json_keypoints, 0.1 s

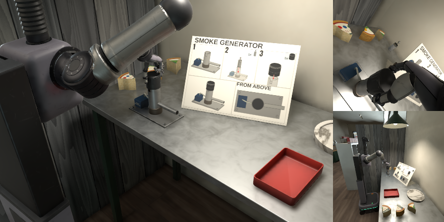R 450 -51 1015, -1 1 -100, 100 0 -1, 66, tips 13 0 104, 20 78 105, 5 78 105, -8 34 55. Base. Camera -402 -821 1563, 65 55 -52, 62 -79 -5
{"arm": {"points": [451.1, -51.4, 1134.9, 406.7, -50.7, 1015.5, 492.7, -50.9, 1014.4], "thumb": [13.1, -0.5, 104.1], "index": [19.9, 78.0, 105.5], "middle": [5.0, 78.4, 105.3], "ring": [-8.2, 33.6, 55.4]}, "base": [0.0, 0.0, 0.000]}

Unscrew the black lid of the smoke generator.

{"arm": {"points": [451.1, -51.0, 1134.5, 413.4, -28.7, 1014.9, 487.1, -72.0, 1014.1], "thumb": [13.2, -0.9, 104.0], "index": [19.9, 77.8, 105.5], "middle": [4.8, 78.0, 105.3], "ring": [-8.2, 33.6, 55.6]}}
